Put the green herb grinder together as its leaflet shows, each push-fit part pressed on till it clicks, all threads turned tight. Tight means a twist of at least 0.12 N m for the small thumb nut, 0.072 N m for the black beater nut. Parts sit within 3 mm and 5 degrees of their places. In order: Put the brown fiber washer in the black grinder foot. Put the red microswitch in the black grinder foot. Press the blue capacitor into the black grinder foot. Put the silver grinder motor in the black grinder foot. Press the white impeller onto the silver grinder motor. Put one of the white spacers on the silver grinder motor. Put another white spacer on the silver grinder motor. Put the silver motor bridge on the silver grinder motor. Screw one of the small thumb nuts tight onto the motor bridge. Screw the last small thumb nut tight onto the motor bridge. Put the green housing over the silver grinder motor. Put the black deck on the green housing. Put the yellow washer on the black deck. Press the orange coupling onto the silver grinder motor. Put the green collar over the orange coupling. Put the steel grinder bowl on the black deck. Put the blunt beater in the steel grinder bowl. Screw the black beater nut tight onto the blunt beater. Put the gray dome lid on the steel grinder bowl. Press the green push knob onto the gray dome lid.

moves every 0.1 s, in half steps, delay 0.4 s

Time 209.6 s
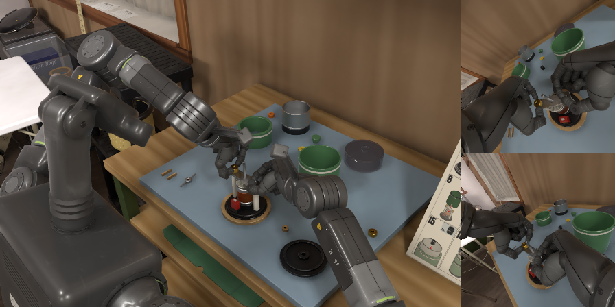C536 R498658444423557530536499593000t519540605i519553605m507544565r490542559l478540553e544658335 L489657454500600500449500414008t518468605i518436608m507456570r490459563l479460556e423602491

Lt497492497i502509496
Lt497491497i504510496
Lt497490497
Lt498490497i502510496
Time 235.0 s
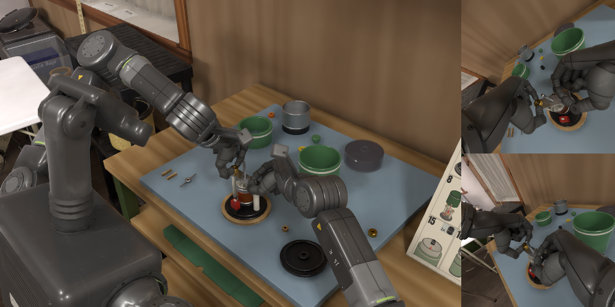C536 R498658444423557530536499593000t519540605i519553605m507544565r490542559l478540553e544658335 L489657454500600500449500414005t518466606i518438608m507456570r490459563l479460556e423602491

Lt497491497
Lt497490497i502510496
Lt498489497i501511496
hold
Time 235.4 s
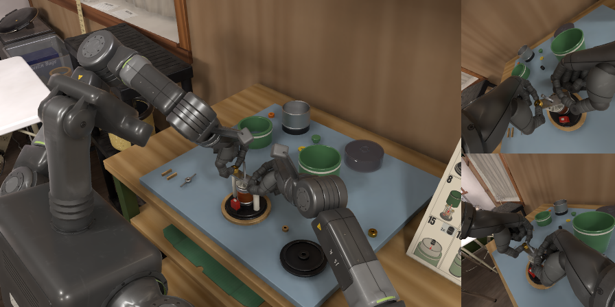C536 R498658444423557530536499593000t519540605i519553605m507544565r490542559l478540553e544658335 L490657454500600500449500414004t515465606i520438608m507456570r490459563l479460556e423602491

Lt497498499i502502499
Lt496501499i503499499
Lt496503499i503497499
Lt500504500i501496500
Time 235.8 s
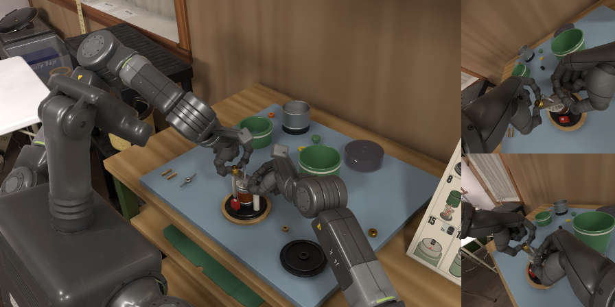C536 R498658444423557530536499593000t519540605i519553605m507544565r490542559l478540553e544658335 L490657454500600500449500414000t509463606i526441609m507456570r490459563l479460556e423602491

Lt507504500i495495500
Lt512504500i490495500
Lt511503500i489497500
Lt507500500i493501500
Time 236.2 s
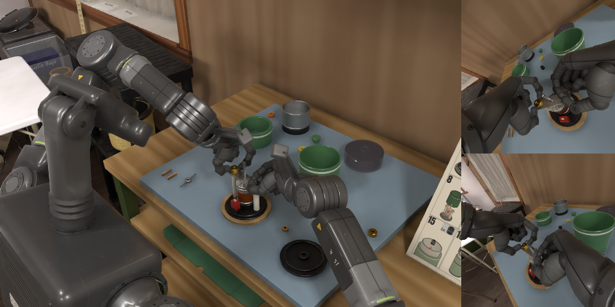C536 R498658444423557530536499593000t519540605i519553605m507544565r490542559l478540553e544658335 L489657454500600500449500414002t505464605i530439608m507456570r490459563l479460556e423603491

Lt503496499i498506499
Lt501492498i501510498
Lt499492498i502510497
hold
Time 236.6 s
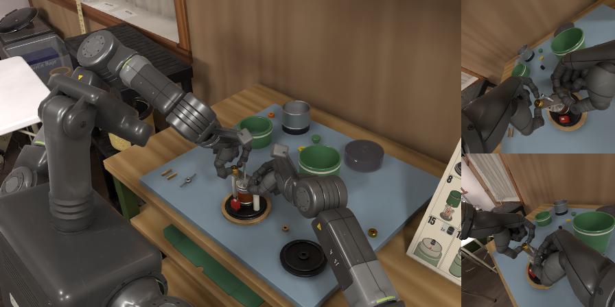C536 R498658444423557530536499593000t519540605i519553605m507544565r490542559l478540553e544658335 L489657454500600500449500414009t516468605i520434608m507456570r490459563l479460556e423603491

Lt498492497
Lt498492497i502508496
Lt497491497i503509496
Lt497491497
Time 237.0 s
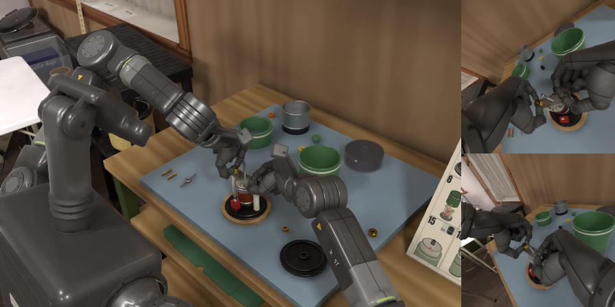C536 R498658444423557530536499593000t519540605i519553605m507544565r490542559l478540553e544658335 L489657454500600500449500414004t518466606i518438608m507456570r490459563l479460556e423602491

Lt497490497i503510496
hold
Lt499489496i501511495
Lt496498499i502503499
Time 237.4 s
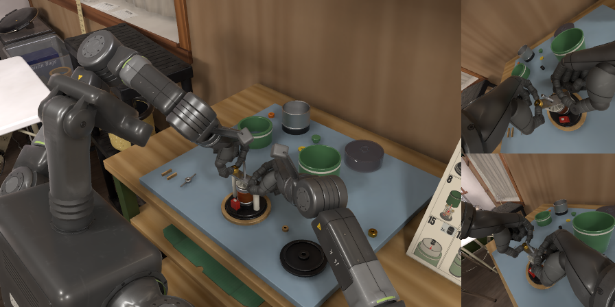C536 R498658444423557530536499593000t519540605i519553605m507544565r490542559l478540553e544658335 L489657454500600500449500414003t514465606i521438609m507456570r490459563l479460556e423602491

Lt496500499i502500499
Lt495502500i502497500
Lt498504500i502496500
Lt504504500i498495500
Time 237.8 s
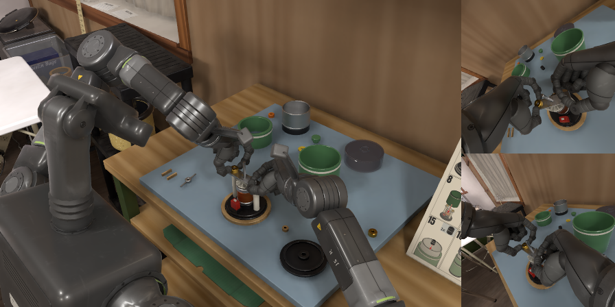C536 R498658444423557530536499593000t519540605i519553605m507544565r490542559l478540553e544658335 L489657454500600500449500414000t509463606i528442608m507456570r490459563l479460556e423602491

Lt510504500i492495500
Lt512503500i488496500
Lt509501500i491499500
Lt505498499i497504499
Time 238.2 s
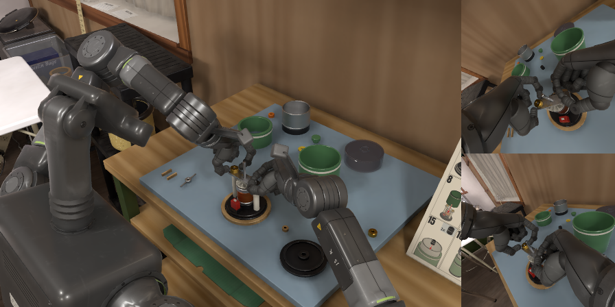C536 R498658444423557530536499593000t519540605i519553605m507544565r490542559l478540553e544658335 L489657454500600500449500414003t505465606i530438608m507456570r490459563l479460556e423603491

Lt502493498i501509498
Lt501491497i502510497
Lt498492498
Li501508497
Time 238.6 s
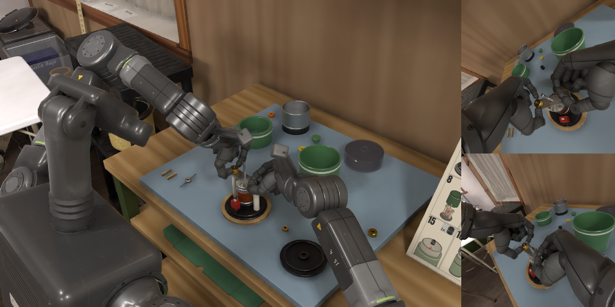C536 R498658444423557530536499593000t519540605i519553605m507544565r490542559l478540553e544658335 L489657454500600500449500414008t518468606i518434608m507456570r490459563l479460556e423603491

Lt497492497
Lt497492497i503509496
Lt497491497
Lt497490497i503510496
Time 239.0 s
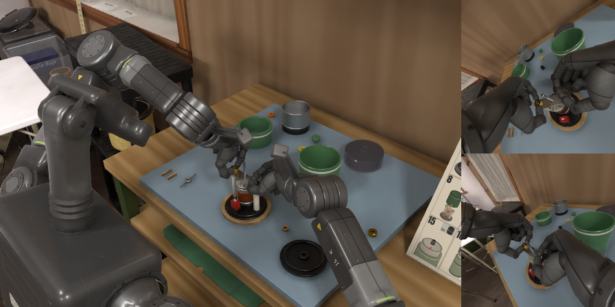C536 R498658444423557530536499593000t519540605i519553605m507544565r490542559l478540553e544658335 L489657454500600500449500414004t518466606i519438608m507456570r490459563l479460556e423602491

Lt498490497i502510496
Lt498490496i501510496
Lt499490496i499510496
Lt495498499i502502499
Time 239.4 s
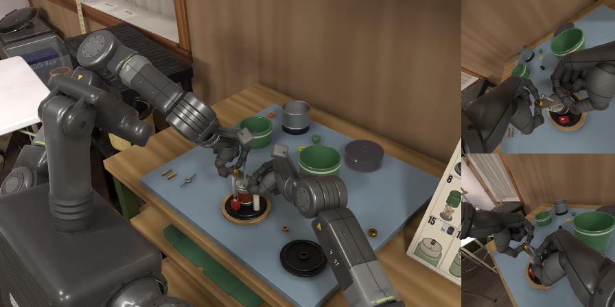C536 R498658444423557530536499593000t519540605i519553605m507544565r490542559l478540553e544658335 L489657454500600500449500414003t514465606i521438609m507456570r490459563l479460556e423602491

Lt494501499i503499499
Lt495502499i503498499
Lt501504500i500496500
Lt508504500i494494500
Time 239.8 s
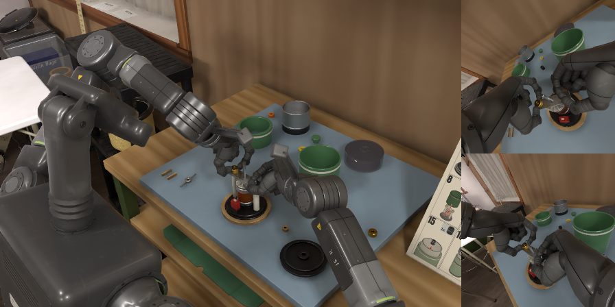C536 R498658444423557530536499593000t519540605i519553605m507544565r490542559l478540553e544658335 L489657454500600500449500414000t510464607i527441609m507456570r490459563l479460556e423602491

Lt512504500i489495500
Lt511503500i490497500
Lt506499500i494502500
Lt502495499i499507499
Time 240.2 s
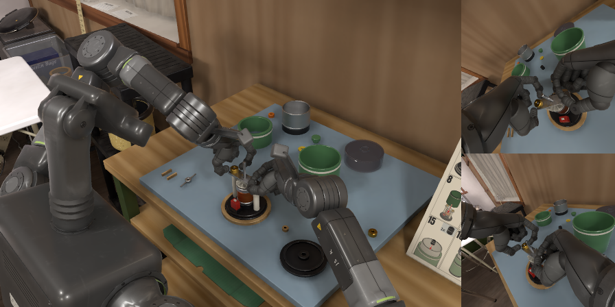C536 R498658444423557530536499593000t519540605i519553605m507544565r490542559l478540553e544658335 L489657454500600500449500414003t505465606i530439608m507456570r490459563l479460556e423603491

Lt500491497i501510497
Lt499492497i502509497
hold
Lt498492497
